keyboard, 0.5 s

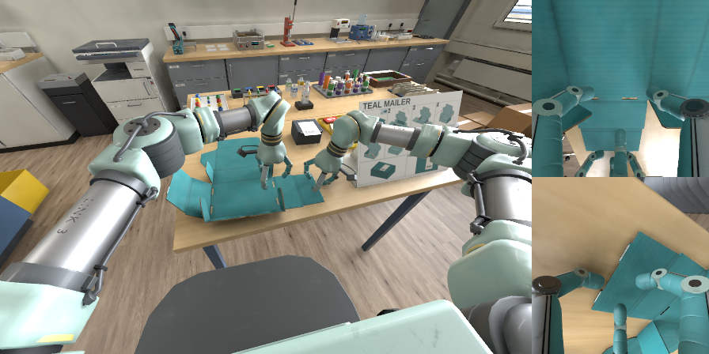R 180 493 439, -25 97 -4, -96 -25 -15, 45, tips 0 -31 132, 26 15 133, -26 15 133. L 15 445 432, 0 100 0, -63 0 77, 80, tips 0 48 147, 42 -24 147, -42 -24 146. Base. Head -11 46. Camera 511, 0 72 69, 100 0 0

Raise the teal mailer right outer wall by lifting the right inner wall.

R> a1 f5 s1 L> f41
